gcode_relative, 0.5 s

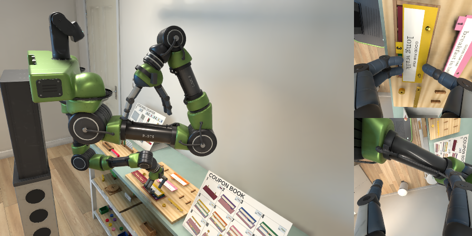R 233 -344 1450, 0 0 -100, 100 0 0, 126, tips 0 -75 146, 12 74 147, -12 74 147. L 446 -11 843, 2 0 -100, 99 15 2, 34, tips 0 26 128, 12 -26 130, -12 -26 130. Base. Camera -65 -999 1707, 50 79 -35, 86 -51 6

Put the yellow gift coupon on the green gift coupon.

T2 G91 G1 X-0.2 Y0.1 Z-10.2 A0.0 B0.0 C0.0 S19.4
